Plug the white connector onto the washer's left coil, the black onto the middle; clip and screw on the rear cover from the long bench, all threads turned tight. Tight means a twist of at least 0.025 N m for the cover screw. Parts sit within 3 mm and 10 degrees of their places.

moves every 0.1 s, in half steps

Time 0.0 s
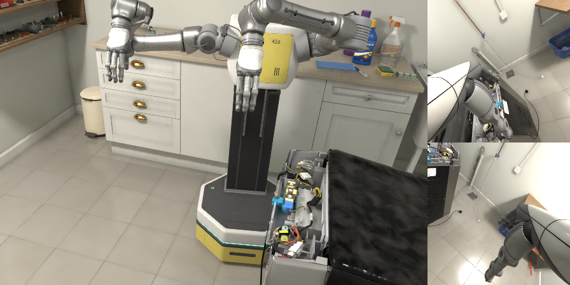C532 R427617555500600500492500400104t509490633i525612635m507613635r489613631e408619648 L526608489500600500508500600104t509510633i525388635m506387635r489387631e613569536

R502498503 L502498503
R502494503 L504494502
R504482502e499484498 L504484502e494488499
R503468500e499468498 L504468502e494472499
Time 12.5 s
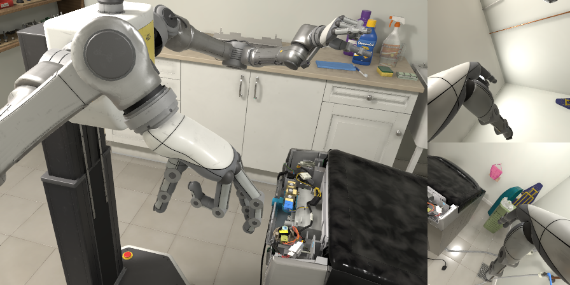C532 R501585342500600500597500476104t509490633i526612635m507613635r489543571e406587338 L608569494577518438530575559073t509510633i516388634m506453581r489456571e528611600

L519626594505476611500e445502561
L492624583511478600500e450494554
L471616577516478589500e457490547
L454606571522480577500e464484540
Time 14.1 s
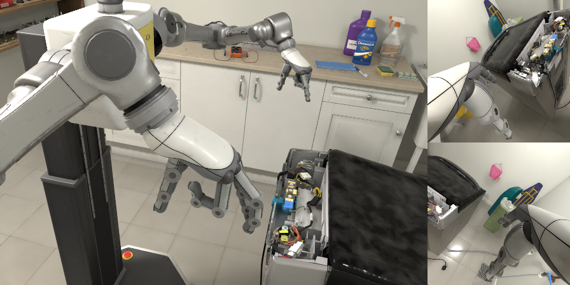C532 R501585342500600500597500476104t509490633i526612635m507613635r489543571e406587338 L575623540500600500429500570073t509510633i516388634m506453581r489456571e506601625

hold
L498498501
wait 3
L497498502
hold
L497498502
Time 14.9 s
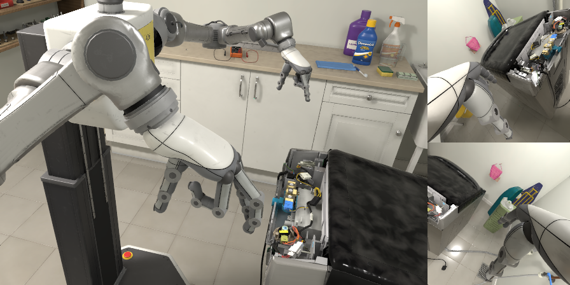C532 R501585342500600500597500476104t509490633i526612635m507613635r489543571e406587338 L575623540500600500429500570073t509510633i516388634m506453581r489456571e506600625

hold
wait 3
R503502508504502502500t501504501i500498501m500498500
R511508516510504503500t501507501i500494501m500494500
R527516528518508505500t502510500i500491500m500491500
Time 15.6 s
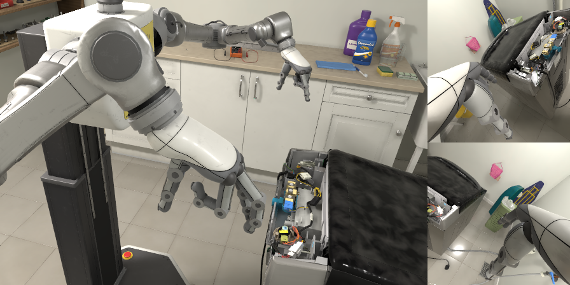C532 R502586344498600503597503475100t509494634i526609636m507610635r489543571e407586337 L575623540500600500429500570073t509510633i516388634m506453581r489456571e506600625

R538524537526512506500t502510500i500492499m500490500
R544530545531514505500t502510500m500489500
R546532548533516506500t502510500i500495499m500489500
R546534548535516508500t502511500i500493500m500489500
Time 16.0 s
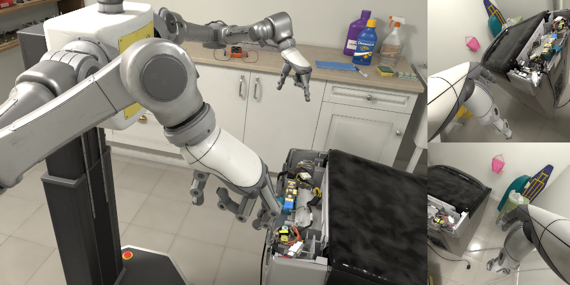C532 R511592353494597524593514467076t511506634i526600635m506597635r489543571e411580336 L575623540500600500429500570073t509510633i516388634m506453581r489456571e506600625

R545532547535514508500t502511500i500490500m500489500
R545532547532514507500t502510500i500489500m500489500
R547532550532516507500t502510500i500489500m500489500
R549532556529514509500t501509500i500489500m500489500e560518495
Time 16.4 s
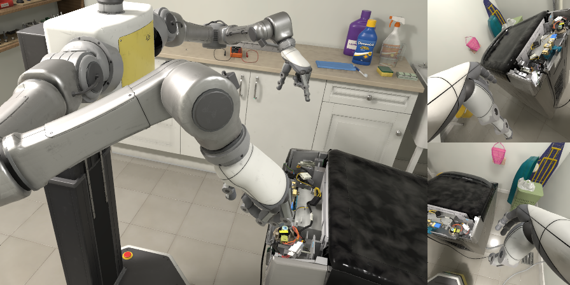C532 R521599364491588547588529462050t513519634i526587635m506583635r489543571e419577335 L575623540500600500429500570073t509510633i516388634m506453581r489456571e506600625

R552532564525510512500t500502500i500489500m500495500
R556530573520506515500t500502500i500495500m500496500
R559528581517504520500t500502500i500496500
R562528589515504521500t501511498i499496499m500494498r500500499
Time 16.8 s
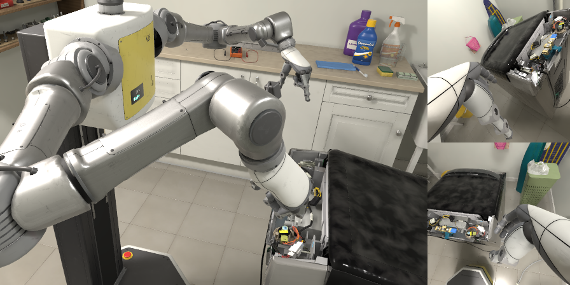C532 R533606379484578560581545464037t514523634i526578635m506576635r489543571e437584334 L575623540500600500429500570073t509510633i516388634m506453581r489456571e506600625

R563530590515504521500t500499500i500499500m501500500r500501500
R561530587515502521500t500501500i500499500m500499500r500501500 L497498502
R560528585512502521500t499497501i501501501m500503501r500500501
R556524588507502520500
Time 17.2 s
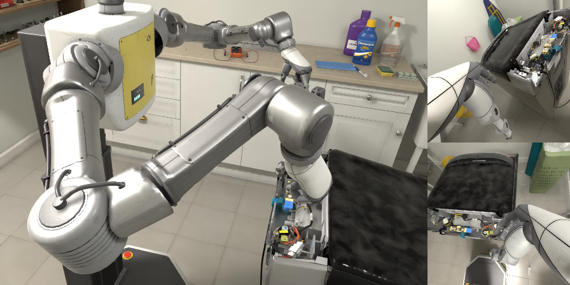C532 R546612398473568568572562468033t515526634i526576635m507575635r489544571e461592340 L575623540500600500429500570073t509510633i516388634m506453581r489456571e506600625

R553522590501502519500m500501500
R550520592491502519500
R549518595483502517500
R548516600480500517500
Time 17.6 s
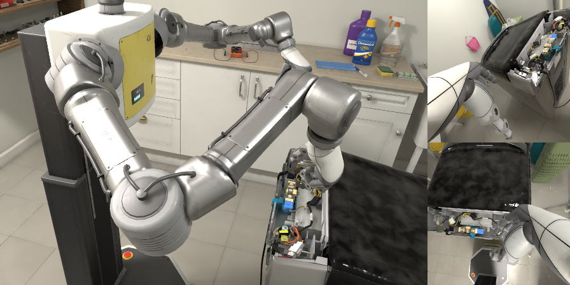C532 R557617417464566565562570463034t514526634i526576636m507576635r489544572e484594352 L575623540500600500429500570073t509510633i516388634m506453581r489456571e506600625

R547518602480500517500e608470578
R547518599478500518500e602446580
R545516593479502515500e593446584
R541512586477504509500e582452586
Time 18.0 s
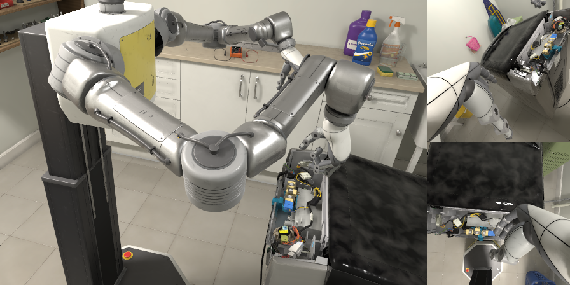C532 R567621438454570555552571453034t514526634i526576636m507576635r489544572e505585369 L575623541500600500429500570073t509510633i516388634m506453581r489456571e506600625

R536508580472506502500e574444588
R532506570468506496500e562442586
R527504564467508491500e555440586
R526504562466508490500e547452589
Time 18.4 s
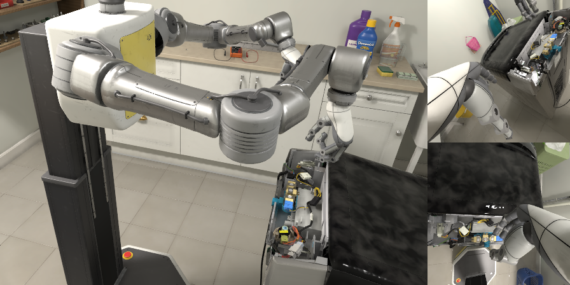C532 R575623453457581540550558436034t514526634i526576636m507576635r489544572e519573386 L575623541500600500429500570073t509510633i516388634m506453581r489456571e506600625

R526504562465508488500e543452599
R527504564465508488500e541452611
R529506565463508489500e533454624
R527504564466508490500e527456633
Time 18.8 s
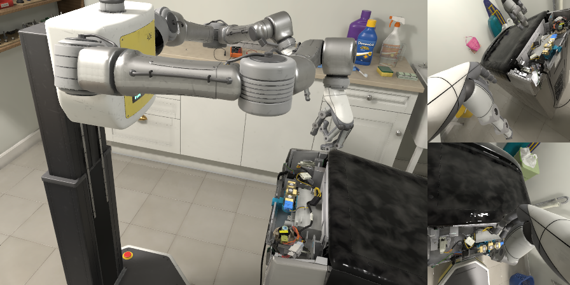C532 R582625466465592519549536421034t514526634i526576636m507576635r489544572e527562409 L575623541500600500429500570073t509510633i516388634m506453581r489456571e506599625

R523508557469506490500e516470628
R517502542477504492500e508478602
R508502526487504495500e503490571
R501500509493502497500
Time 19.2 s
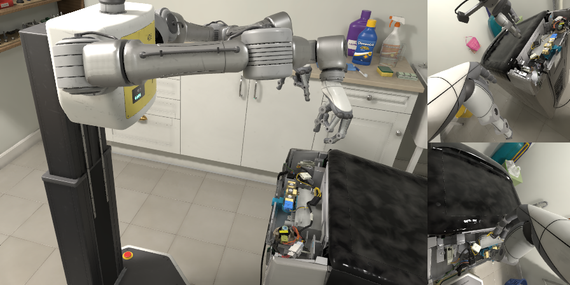C532 R586627475470595504547519414034t514526634i526576636m507576635r489544572e529557430 L575623541500600500429500570073t509510633i516388634m506453581r489456571e506600625

hold
hold
hold
R497498500
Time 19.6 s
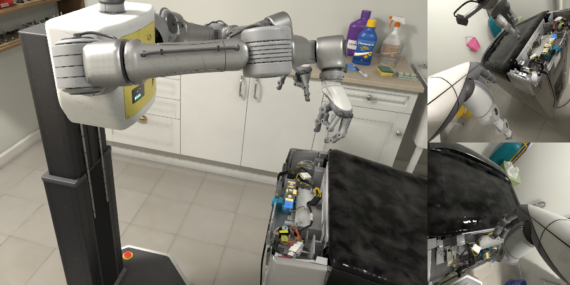C532 R587627475470595503547517414034t514526634i526576636m507576635r489544572e529556431 L575623540500600500429500570073t509510633i516388634m506453581r489456571e506600625

hold
hold
hold
hold
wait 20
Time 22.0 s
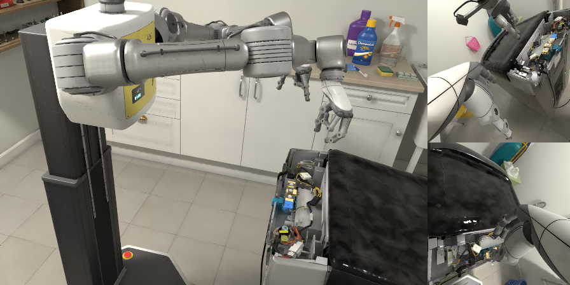C532 R587627475470595503547517414034t514526634i526576636m507576635r489544572e529557431 L575623541500600500429500570073t509510633i516388634m506453581r489456571e506600625

R497514495
R494532492502502499500 Lt500496501i500506502
R494560487 Lt501493501i500510502
R491580484500502500500 Lt502490501i500512501
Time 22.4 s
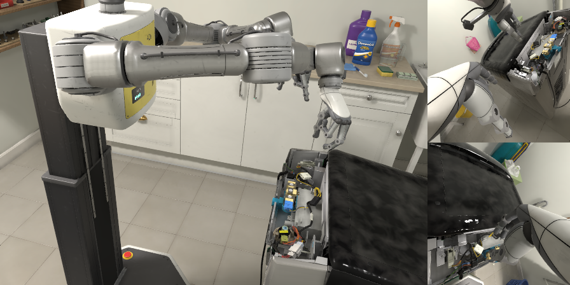C532 R586633474470595504547518413034t514526634i526576636m507576635r489544572e529561430 L575623541500600500429500570067t509507634i516393636m506453581r489456571e506600625

R486586488500502500500 Lt502490500i500511500
R483574493 Lt502491500i500509498
R483552497 Lt502491498i500509495
R486532500e499516506 Lt502490494i500509492
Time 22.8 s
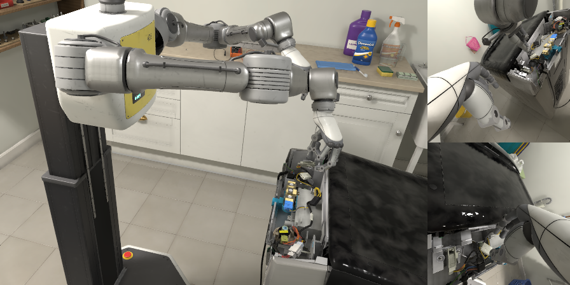C532 R584649472470595504546518413034t514526634i526576636m507576635r489544572e529570428 L575623541500600500429500570048t511494634i516408634m506453581r489456571e506600625

R490514500 Lt502490491i500509490
Lt502490490i500510493
Lt502490493i501510496
R498498497 Lt502490497i501509499
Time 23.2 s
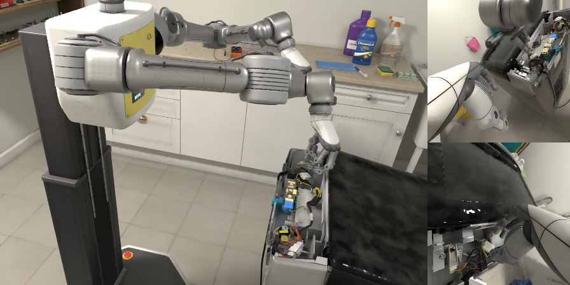C532 R583651473470595504546518413034t514526634i526576636m507576635r489544572e529571428 L575623541500600500429500570028t514481623i517420624m506453581r489456571e506600625

hold
hold
R496496498 L496496498t500497500
R495496496 L497496495t499505501i501504499m500500499
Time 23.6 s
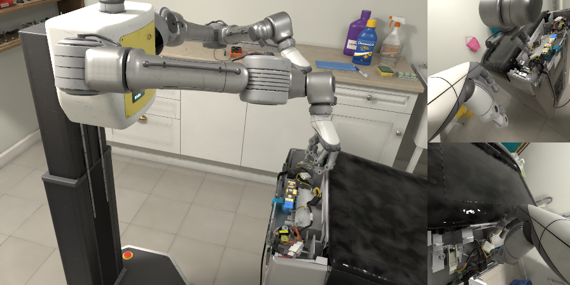C532 R583651473470595504546518413034t514526634i526576636m507576635r489544572e529571428 L575623541500600500429500570018t516474623i517426624m506453581r489456571e506599625

R495496496 Lt500491497i502515495m500500497r500500498
Lt501497500i500501500m501500500r500500501
Li499496501m500500501r500500501
Lt500502501r500500501
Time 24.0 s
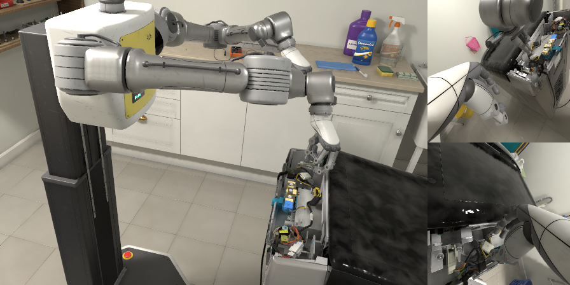C532 R583651472470595504546518413034t514526634i526576636m507576635r489544572e529570428 L575623540500600500429500570013t516471622i518430623m507453580r489456571e507600625

R494502499
R493512500
R490524502
R487534502497502500500
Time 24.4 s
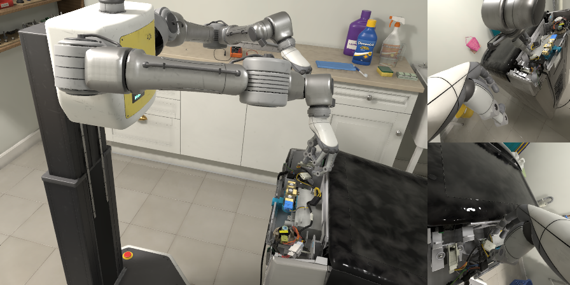C532 R582654473470595504546518413034t514526634i526576636m507576635r489544572e529572428 L575623540500600500429500570016t516472622i517427624m507453580r489456571e506600625

R487536502
R487532502
R490522500
R492514499
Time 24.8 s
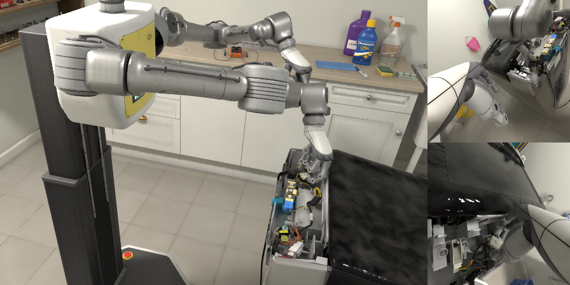C532 R580661473470595503545517412034t514526634i526576636m507576635r489544572e529577429 L575623540500600500429500570016t516472622i517427624m507453580r489456571e506600625

R493506497
hold
hold
hold
Rt501503500i500495500m500497500
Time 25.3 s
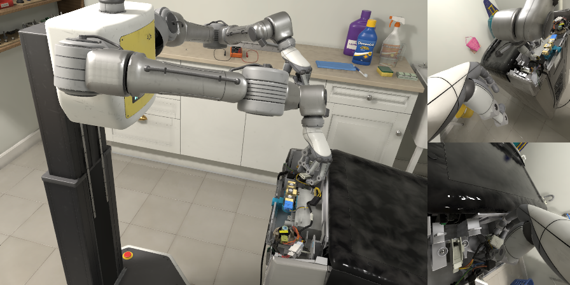C532 R580662473470595503545517412034t514526634i526576636m507576635r489544572e529577429 L575623540500600500429500570016t516472622i517427624m507453580r489456571e506600625

Rt501505500i500494500m500495500
Ri500494500
Rt501504500i500494500m500495500
Rt501505500i499498499m500495500
